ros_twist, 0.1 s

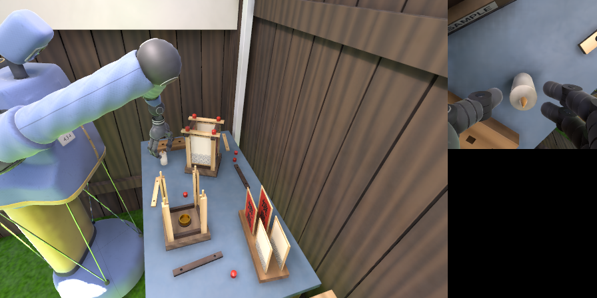R 445 203 867, 0 0 -100, -61 -80 0, 51, tips 0 -38 177, 15 36 178, -15 36 179. Base. Camera 735 -776 1626, 4 80 -60, 100 -1 5

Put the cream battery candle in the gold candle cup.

twist: {linear: {x: -0.002, y: 0.001, z: -0.054}, angular: {x: 0.00, y: 0.00, z: 0.00}}
gripper: {position: 0.051}
thumb: {thumb_x: 0.000, thumb_y: 0.000, thumb_z: 0.000}
index: {index_x: 0.000, index_y: 0.000, index_z: 0.000}
middle: {middle_x: 0.000, middle_y: 0.000, middle_z: 0.000}
cmd_vel: {linear: {x: 0.000, y: 0.000}, angular: {z: 0.00}}
